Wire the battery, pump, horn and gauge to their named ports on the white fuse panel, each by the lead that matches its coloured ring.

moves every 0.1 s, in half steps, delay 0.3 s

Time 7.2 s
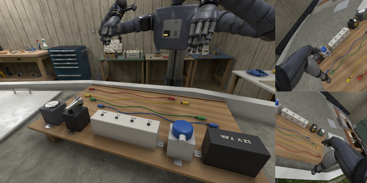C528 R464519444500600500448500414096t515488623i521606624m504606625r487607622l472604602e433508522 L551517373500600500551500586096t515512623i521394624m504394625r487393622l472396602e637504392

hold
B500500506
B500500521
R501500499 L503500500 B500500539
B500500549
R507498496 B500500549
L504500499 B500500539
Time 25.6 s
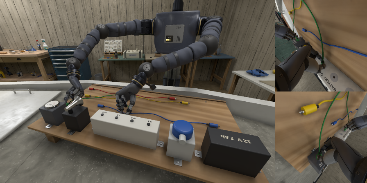C528 R410583379457551425588542478002t516536624i515561626m507545563r490543556l478542551e439507480 L483583356490550414584458466002t516465624i516440626m506455563r490457556l478458551e580523407

Rt501519492i503480492 Lt501478491i504521491
Rt501522491i504477491 Lt501476490i505523490
Rt502524490i505475489 Lt501474488i505526488
Rt502526488i505472487 Lt500473488i505528487
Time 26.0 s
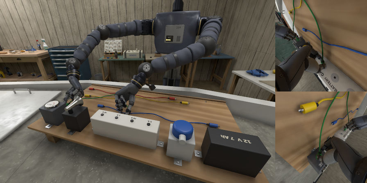C528 R410582379457550425588542478001t516537624i515561626m507545563r490543556l478542551e439508479 L483583356490550414584458466001t517464624i516440626m506455563r490457556l478458551e579524407

Rt503528487i506471486 Lt501471487i506530486
R494502484t503531485i506468484 L502502487t501469485i506532484
R492502475 L504504486i506532483
R492500470 L502506485e500512503
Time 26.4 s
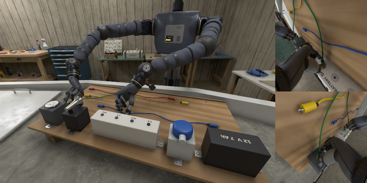C528 R410582379457550425588542478001t516537624i516560625m507545563r490543556l478542551e439508479 L483583356490550414584458466001t517463624i516440626m506455563r490457556l478458551e579524407

R492498467 L500506484e500516506
L500506482
R494502478 L498506480
R495504486 L499504474
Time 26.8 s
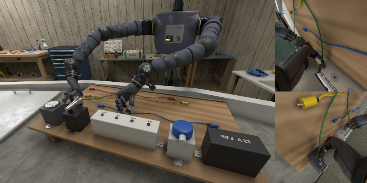C528 R409582377457551425588542478000t517538624i517560625m507545563r490543556l478542551e441509476 L483583356490550414584458466000t517463624i516440625m506455563r490457556l478458551e579526408

R498506491 L502504466500498500500
R498506494 L502502466
L504502465
L504502465
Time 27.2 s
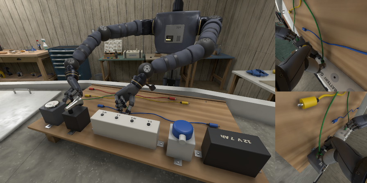C528 R410583377457550425588542478000t517537624i517560625m507545563r490543556l478542551e441509476 L483583355490550414584458465000t518463624i516440625m506455563r490457556l478458551e579526408

R499506490
hold
hold
L506500479
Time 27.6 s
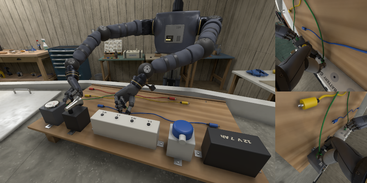C528 R410583377457550425588542478000t516537624i516560625m507545563r490543556l478542551e441509477 L482583354490551414584458465000t520462623i515439625m506455563r490457556l478458551e578526409

L506498489
hold
L504500483t501470485
hold
hold
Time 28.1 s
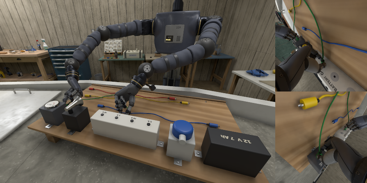C528 R410583377457550425588542478000t516537624i516560625m507545563r490543556l478542551e440509477 L483582354490550414584458466000t519462623i515439626m506455563r490457556l478458551e579526408

hold
hold
hold
L504502480
R498506491t504531485 L506502476
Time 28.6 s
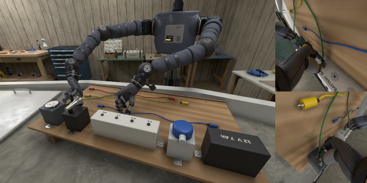C528 R410583377457550425588542478000t516537624i516560625m507545563r490543556l478542551e440509477 L483582354490550414584458466000t519462623i515439626m506455563r490457556l478458551e579526408

R498506489 L505502472
R498508489 L505502466
R497508487 L504502462
L504504459
L505504461
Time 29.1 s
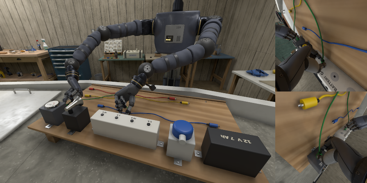C528 R410583377457550425588542478000t516537624i516560625m507545563r490543556l478542551e441509477 L483582354490551414584458465000t520461623i515439626m506455563r490457556l478458551e578526408

R497508487
hold
hold
R498506494 L505502485
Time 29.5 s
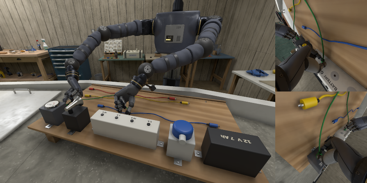C528 R410583377457550425588542478000t516537624i516560625m507545563r490543556l478542551e441510476 L482582353490551414584458465000t522461623i515439626m506455563r490457556l478458551e578525409

R500502503 L504500496
R502500506 L504500504
R502498509 L504498510
Rt504528487i505471486
R502498509t504525489i504474488r500500499 L502498509
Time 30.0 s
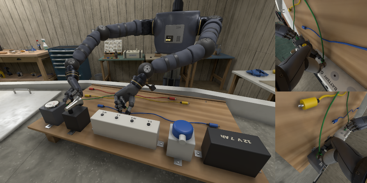C528 R410583377457550425588542478000t516537624i516560625m507545563r490543556l478542551e440508478 L483582353490550414584458466000t521461623i515439626m506455563r490457556l478458551e579525408

Rt504528486i505471486
Rt505531484i506468484 L502496509500500500500
R501498507t504524489i504475489 Lt500477490i505526489
R501498504t501508497i501491497 L502498506t500492497i502509497
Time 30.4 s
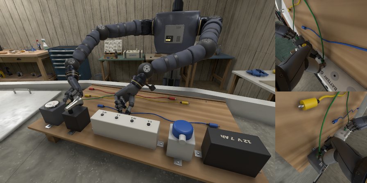C528 R410583377457550425588542478001t516537624i516560625m507545563r490543556l478542551e439507479 L483582353491550414584458466000t520462623i515439626m506455563r490457556l478458551e580525408

R500498503t500499500i500501500 L503498503t500501500i500499500
R499500501t500498500i499502500 L501500501t500502500i500498500
R501496499t500497500i500503500 L503498500t500503500i500498500
R504484507t500496500i500503500 L505484509t500504500i500497500
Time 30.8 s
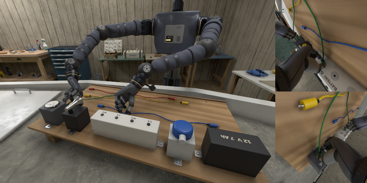C528 R410583377457550425588542478002t516536624i516561626m507545563r490543556l478542551e439508479 L483582353491550414584458466001t520462623i515438626m506455563r490457556l478458551e579525408

R507468520t500488500i500510499m500499505r500497503l500498504 L507466520t498512500i500490499m500501505r500502504l501502504
R503448540m500499506r500498506l500499503e473458556 L522446534t497512501m500501504r500501504l500501503
R494430556i500505500m500500506r500499505l501498506e470458578 L539432541t497509501i500496500m500501509r500502507l501502506
R482424567i499500500m499500506r500500503e474464585 L556428542t497504500m500500506l500500503e567462464
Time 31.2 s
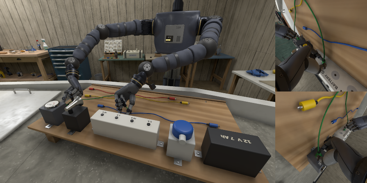C528 R410579379457550425588542478010t515531624i516567626m507545564r490542556l478541551e438504482 L483579355490550414584458466009t519469624i515433626m506456564r490458557l478459551e582524406

R472428568m499500505r500500502l500500503e478474584 L567428539t498501500m500500506r500500503l500500503e574458466
R465438563t500499501m500499504r500500502l500500502e486484574 L569436532m500500502r500500502l500500502
R465450557i500499500m500500502r500500502l500500502 L562448525m500500502r500500502
R475464541r500500502 L544464517
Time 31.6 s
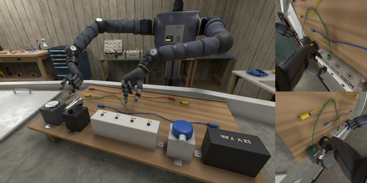C528 R407566391457550425588542478020t515523624i515572625m506544571r490541562l479539557e433498495 L493565363490550414584458466020t516477624i515428626m506457572r490459563l478460557e592519400

R487480525m500500501r500500502e496504525 L526480511r500500502l501500501
R494492511 L512492505
Rr500499502
R499500499
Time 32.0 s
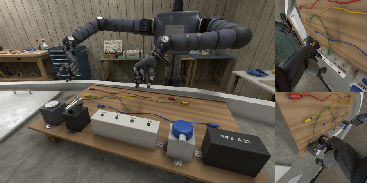C528 R401556402457550425588542478020t515522625i515572625m506544574r490541564l479539559e430494509 L504555369490550414584458466020t515477624i515428626m506457574r490459565l478460558e606512396

hold
hold
R503500497499500499500 L501498501
R512502489495504494500
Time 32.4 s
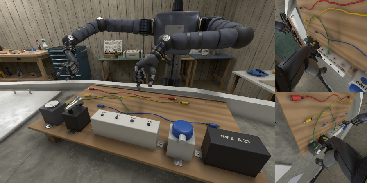C528 R401555403457550425588542478020t515522625i515572625m506543574r490540566l479539559e430495511 L505555369491550414584458466020t515477624i515428626m506457574r490459566l479460559e607512396

R524506482492508488500
R536508474490512482500e499518499
R547508466486516478500e497530500
R555508465483520472500e497532503
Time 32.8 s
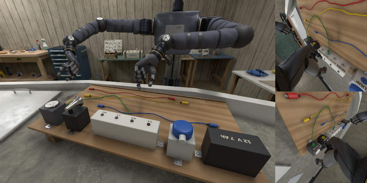C528 R403556401457550425589537474020t515522625i515571625m506543574r490540566l479539559e430496511 L505555369491550414584458466020t515477624i515428626m506457574r490459566l479460559e607512396

R557506465482526465500e500534503 Le500500500
R559502470480528459500e501538507
R558500475480530456500e501538507
R554498482481534455500e502540511
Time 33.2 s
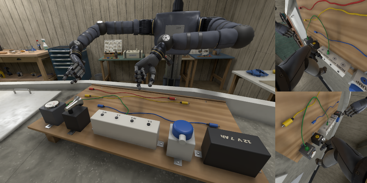C528 R415558393456551426589513456020t515522625i515571625m506543574r490540566l479539559e430503511 L505555369491550414584458466020t515477624i515428626m506457574r490459566l479460559e607512396

R548496487482536452500
R541494495483534451500
R532494503486534454500
R524494508488532457500
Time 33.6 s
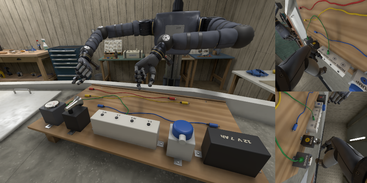C528 R426558389456556430573476436020t515522625i515571625m506543574r490540566l479539559e430511513 L505555369491550414584458466020t515477624i515428626m506457574r490459566l479460559e607512396

R518494511490530461500
R512496513491528465500
R509496513493522471500
R506498513494516478500
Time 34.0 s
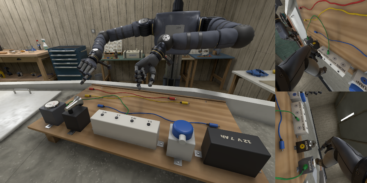C528 R432557390459564435542450425020t515522625i515571625m506543574r490540566l479539559e432519517 L505555369491550414584458466020t515477624i515428626m506457574r490459566l479460559e607512396

R504500510497512484500
R502500506499506493500
R500498500
R501500499500500500500
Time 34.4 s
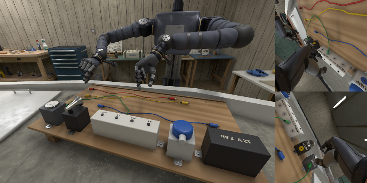C528 R434557393463568437521441422020t515522625i515571625m506543574r490540566l479539559e432521520 L505555369491550414584458466020t515477624i515428626m506457574r490459566l479460559e607512396

hold
hold
R510502496503502503500t500497500i500503500 L523502493501496501500t500503500i500497500
R519508491505506506500 L549508486503488503500
R528512489511512509500 L569514479507472507500
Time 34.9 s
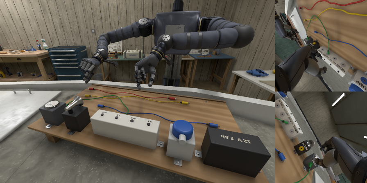C528 R434557393463569438520440422020t515522625i515571625m506543574r490540566l479539559e432521520 L505555369491550414584458466020t515477624i515428626m506457574r490459566l479460559e607512396

R531516486515516511500 L581518474509456510500
R528518486519518512500 L580520472511446512500
R526520487522518513500 L571520475509442516500
R522520489521520511500 L564520478507440517500
